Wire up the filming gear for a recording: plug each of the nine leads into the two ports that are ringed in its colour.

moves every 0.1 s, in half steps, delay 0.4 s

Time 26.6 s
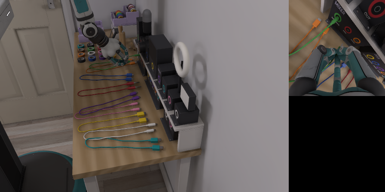C538 R471653528554580527520519404009t500487645i510496644m507510644r494512644l489495644e414506493

R496456561501514499500
R499462555501520499500
R507472546501522499500
R518478540501524499500
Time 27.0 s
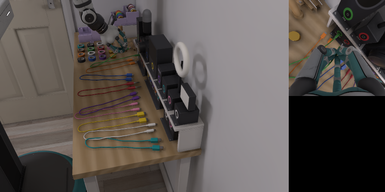C538 R470641540555579527520519404009t500487645i510496644m507510644r494512644l488495644e407497495

R524488530500520500500
R523496516500512500500
R517500505
hold
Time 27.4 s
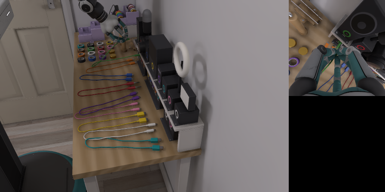C538 R471635550559579519507519402009t500487645i510496644m507510644r494512644l488495644e402497499

hold
R500496497
hold
hold
